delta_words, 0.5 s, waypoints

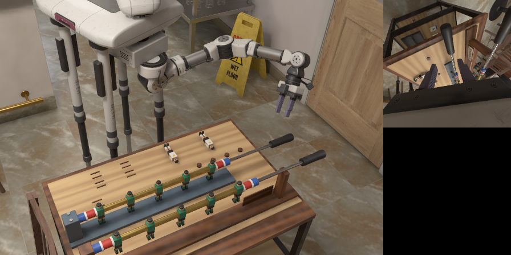R 424 1141 1351, -25 84 -48, 45 -34 -83, 50. Base. Camera 1371, 3 68 74, 100 -4 0

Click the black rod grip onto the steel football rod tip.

done
